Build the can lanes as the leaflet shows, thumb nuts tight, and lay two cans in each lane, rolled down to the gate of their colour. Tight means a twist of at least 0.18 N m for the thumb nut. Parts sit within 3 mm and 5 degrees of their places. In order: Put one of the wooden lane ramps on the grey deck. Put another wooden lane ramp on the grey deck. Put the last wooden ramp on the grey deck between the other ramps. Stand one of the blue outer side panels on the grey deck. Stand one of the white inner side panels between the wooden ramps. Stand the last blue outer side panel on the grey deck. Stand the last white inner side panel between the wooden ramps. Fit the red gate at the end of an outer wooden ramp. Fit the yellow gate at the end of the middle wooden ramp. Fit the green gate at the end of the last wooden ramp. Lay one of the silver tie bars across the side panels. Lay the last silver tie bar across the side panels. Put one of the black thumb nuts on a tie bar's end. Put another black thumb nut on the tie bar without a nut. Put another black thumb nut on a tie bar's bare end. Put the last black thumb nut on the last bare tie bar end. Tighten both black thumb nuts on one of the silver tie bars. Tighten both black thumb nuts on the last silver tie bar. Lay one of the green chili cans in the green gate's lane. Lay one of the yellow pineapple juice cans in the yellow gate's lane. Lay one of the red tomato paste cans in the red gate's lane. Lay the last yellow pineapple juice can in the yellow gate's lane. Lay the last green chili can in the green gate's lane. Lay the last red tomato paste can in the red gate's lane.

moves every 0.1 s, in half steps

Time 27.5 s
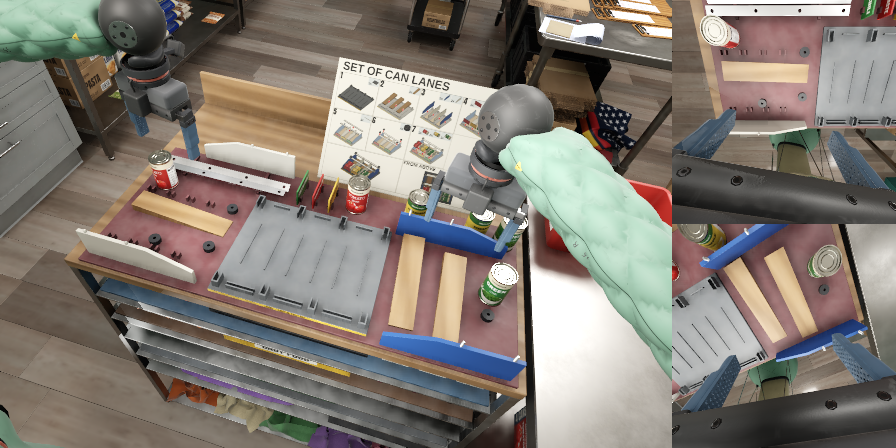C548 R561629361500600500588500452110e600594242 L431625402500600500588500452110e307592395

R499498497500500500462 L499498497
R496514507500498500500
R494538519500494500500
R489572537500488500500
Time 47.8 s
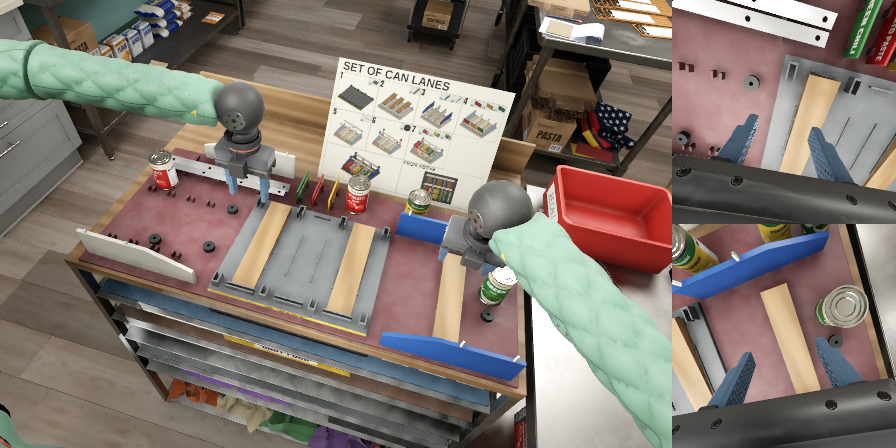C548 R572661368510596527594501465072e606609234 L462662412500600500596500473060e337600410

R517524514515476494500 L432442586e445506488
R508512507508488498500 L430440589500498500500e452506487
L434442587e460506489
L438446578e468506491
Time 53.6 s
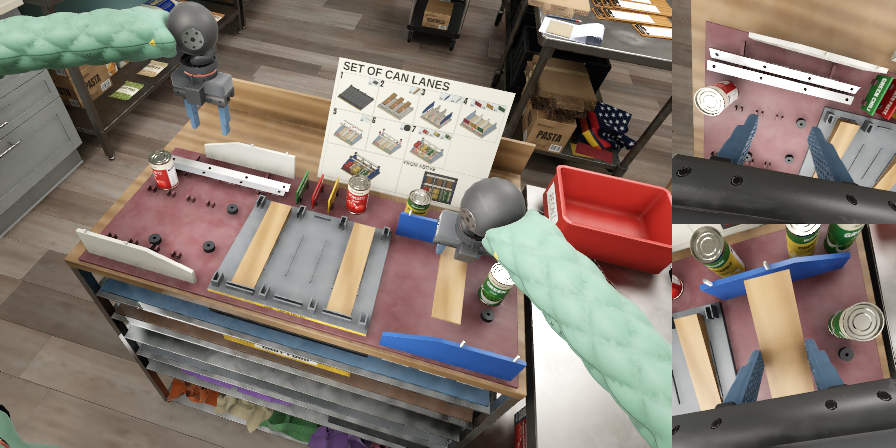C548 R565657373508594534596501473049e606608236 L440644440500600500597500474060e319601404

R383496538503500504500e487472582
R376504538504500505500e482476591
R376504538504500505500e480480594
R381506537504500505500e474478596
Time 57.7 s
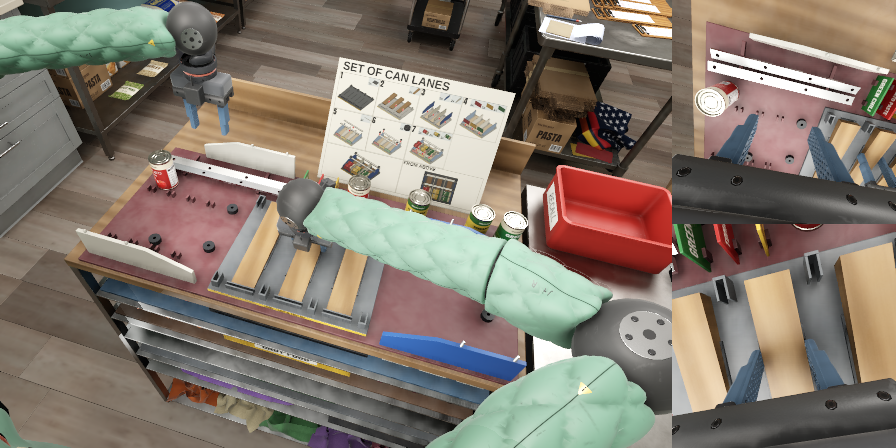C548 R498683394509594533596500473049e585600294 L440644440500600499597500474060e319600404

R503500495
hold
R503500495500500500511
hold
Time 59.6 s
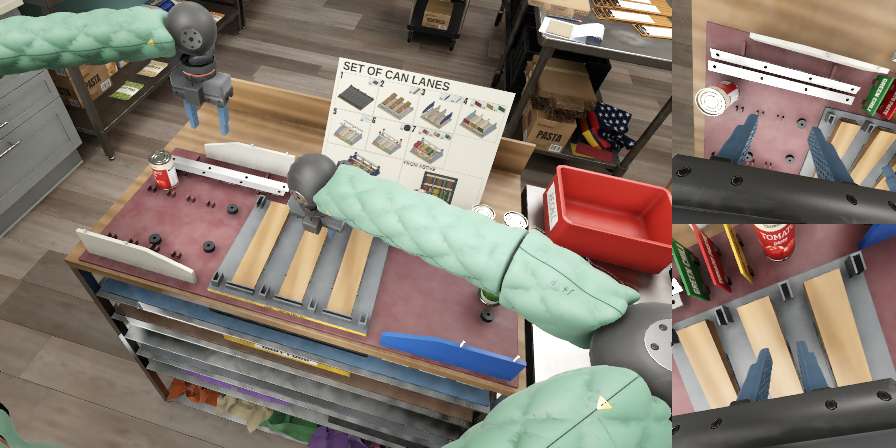C548 R507670394513595528590501456030e585594289 L440644440500600499597500474060e319601404

R625460505486568508500e511496476
R634470506485574510500e512504479
R631470507489576512500e511508483
R629472507490574513500e512512486
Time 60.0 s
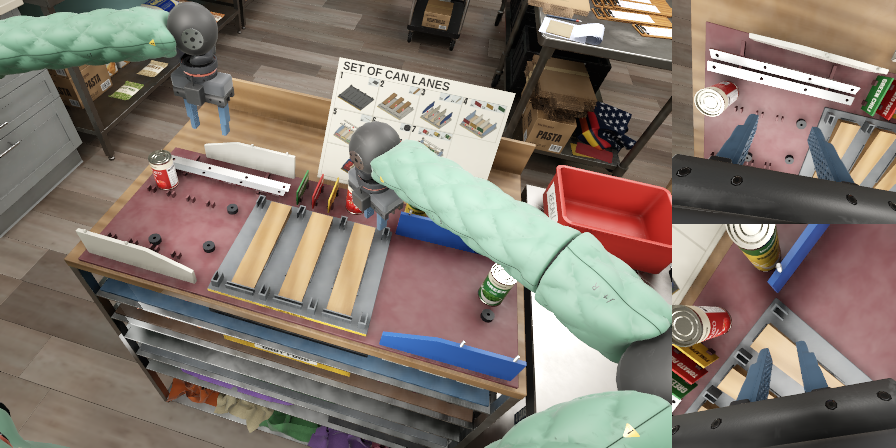C548 R535664397515598511554501416030e589593282 L440644440500600499597500474060e319601404

R630474508492576514500e510512490
R628480509494574515500
R627486511497574514500
R614498509499566513500
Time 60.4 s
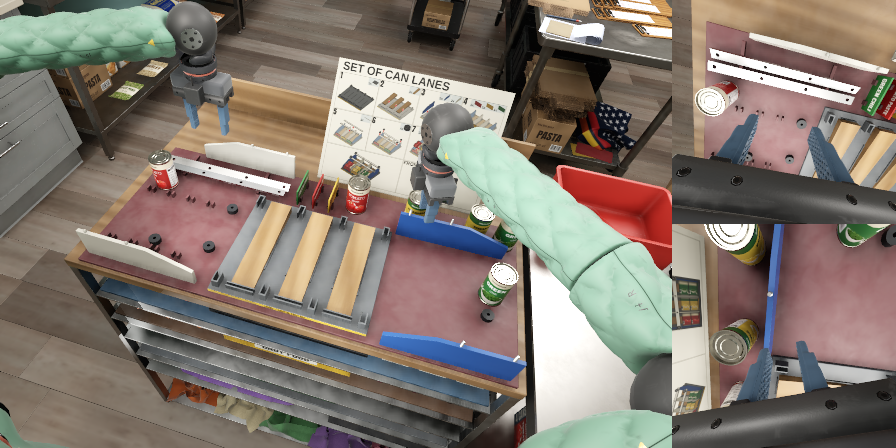C548 R562660400506600500503500400030e592596278 L440644440500600500597500474060e319601404

R599504507502558513500e510524503
R569508504502540508500
R544508504503526504500
R520506502501512503500
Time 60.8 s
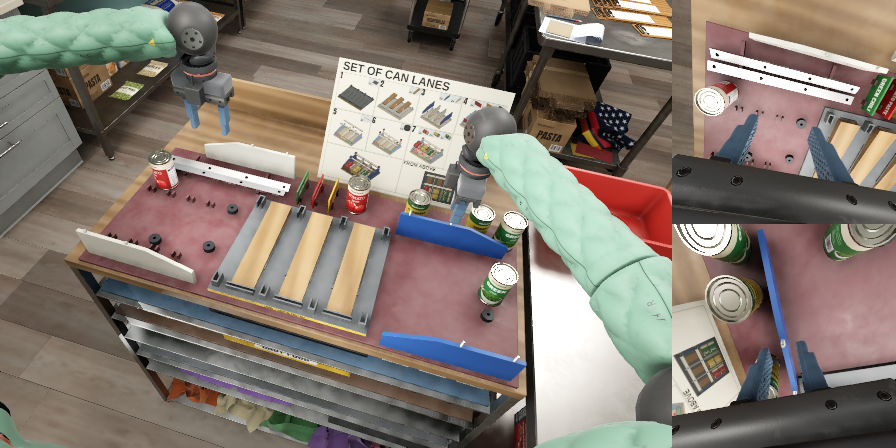C548 R576663402500600500476500403030e594599275 L440644440500600500597500474060e319600404

R505500498500504500500
hold
hold
R499518497
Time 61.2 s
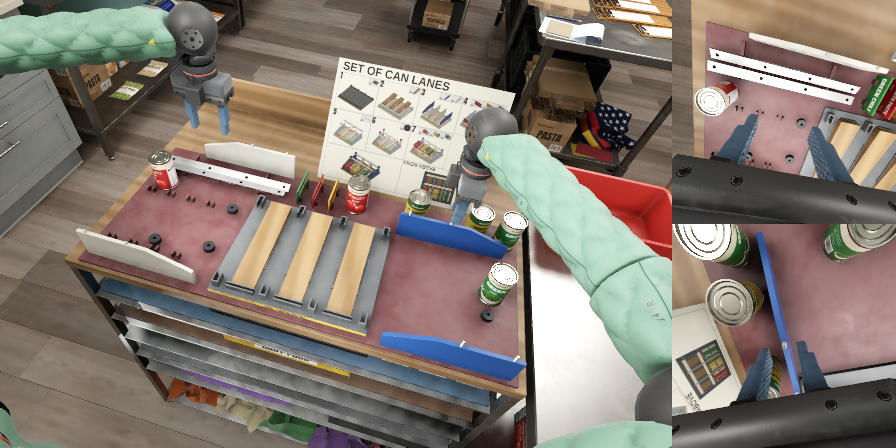C548 R576663402500600500475500403030e594599275 L440644440500600499597500474060e319600404

R499538497
R500546496
R499536497
R499532497
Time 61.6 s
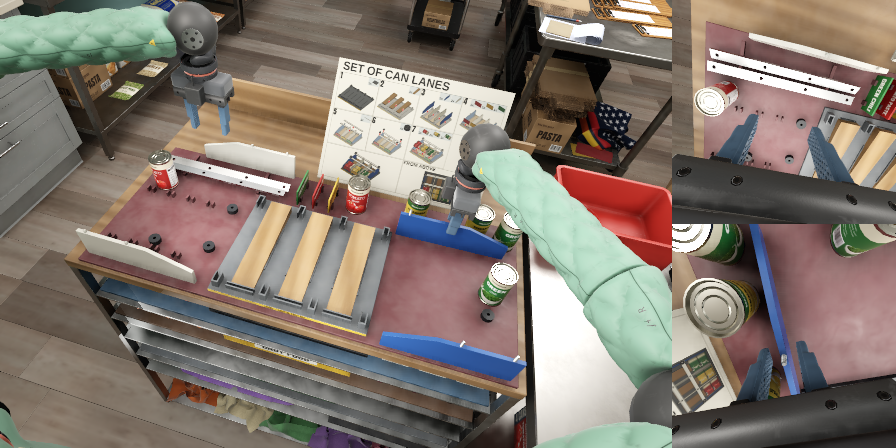C548 R576671401500600500475500403030e595603276 L440644440500600499597500474060e319600404

R499526497
R499522497e497514519
R499524497e497512519
R499522497
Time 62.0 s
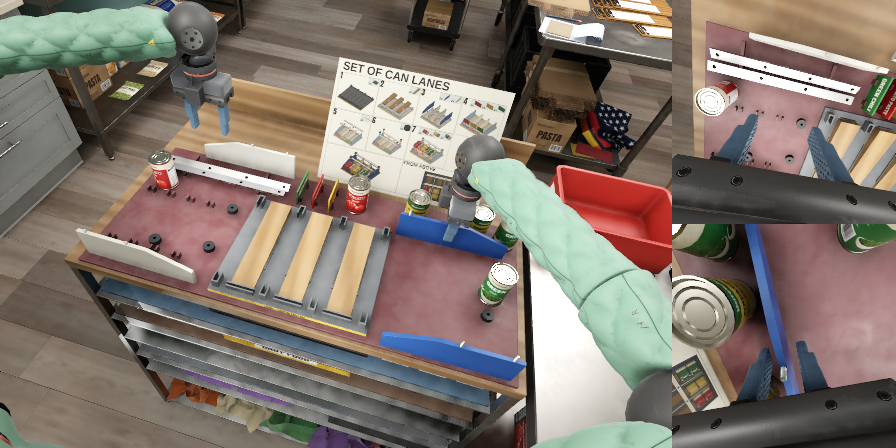C548 R576678401500600500475500403030e596605277 L440644440500600499597500474060e319601404

R499524497
R499524497
R499522497
R501510498
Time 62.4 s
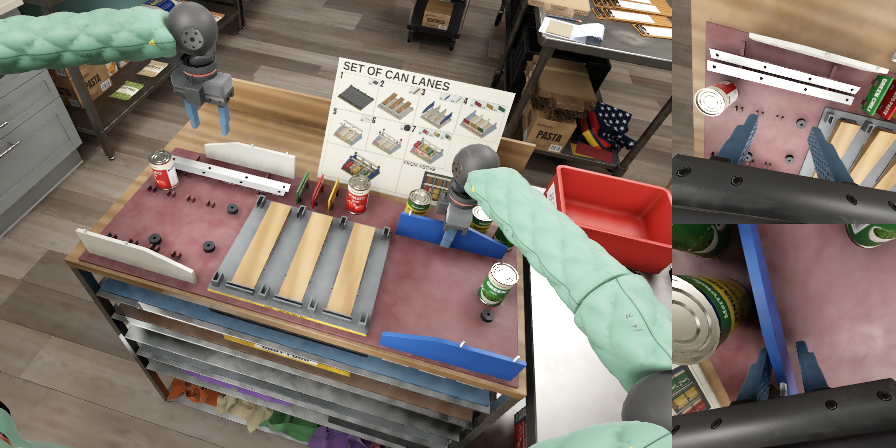C548 R575683401500600500475500403030e596607277 L440644440500600499597500474060e319600404

hold
hold
R499496497500500500470
hold
hold
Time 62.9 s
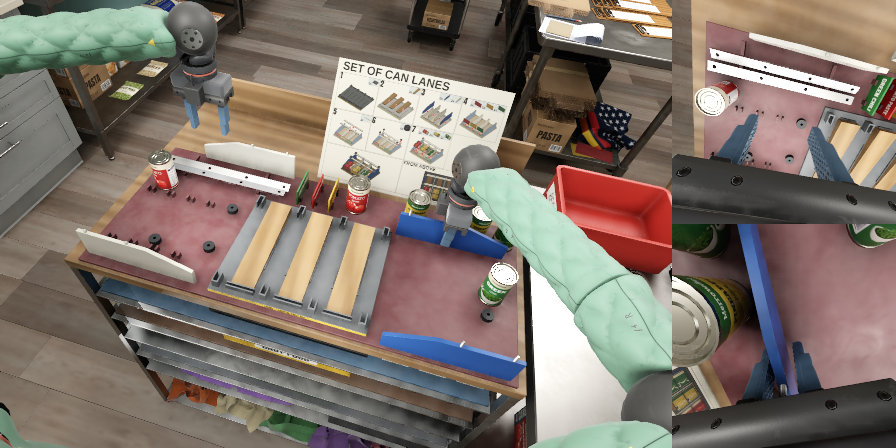C548 R576683401500600500475500403011e596607277 L440644440500600500597500474060e319600404

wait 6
R502500497
hold
hold
R499470497
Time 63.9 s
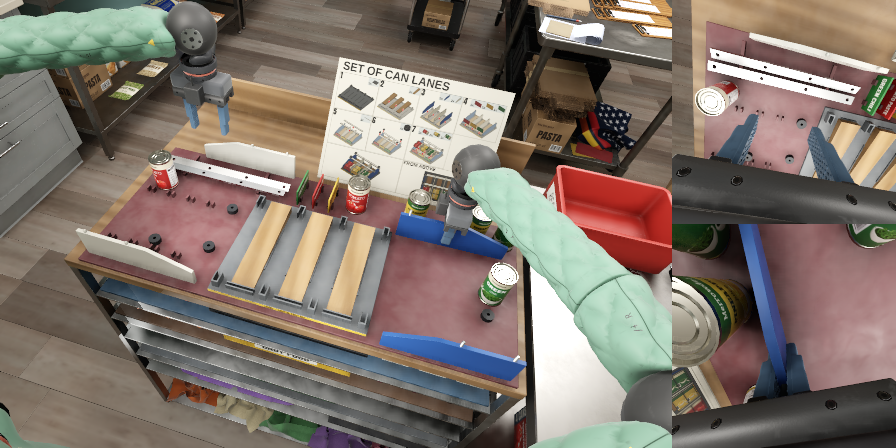C548 R576683401500600500475500403008e596608277 L440644440500600499597500474060e319600404

R496438495502504501500
R479406488505522498500e489462496
R458392477506544497500e483444489
R435404469508564493500e482442488
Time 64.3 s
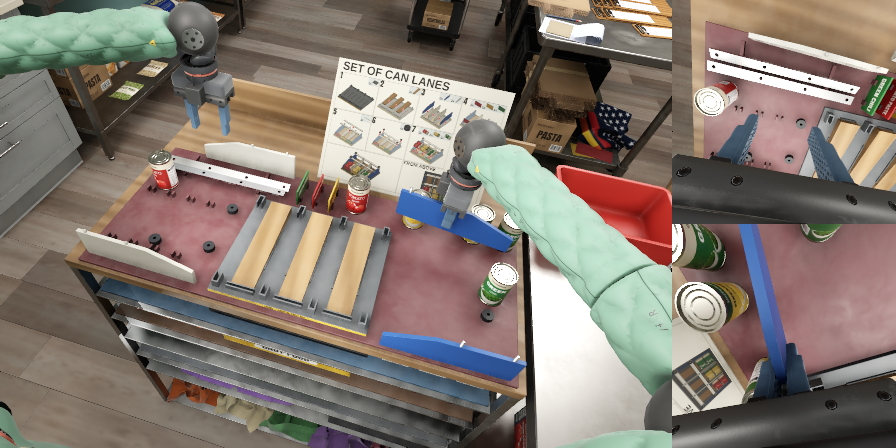C548 R570664398502600503455504411008e595599273 L440644440500600500597500474060e319601404

R423436462509576491500e482448488
R418470459510584490500e480450496
R420492458509584489500e476452507
R421506456507584488500e469452519
